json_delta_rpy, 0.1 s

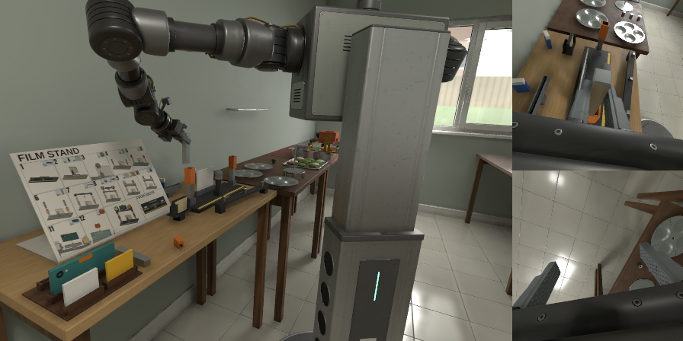R 544 -250 370, 0 0 -100, 0 100 0, 110. L 329 517 270, 70 -47 -53, -56 -83 0, 19. Camera -753 397 417, 96 -14 -23, -13 -99 4

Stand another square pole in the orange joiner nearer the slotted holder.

{"left": {"position": {"x": 0.4, "y": -0.8, "z": -2.8}, "grip": 0.00}}
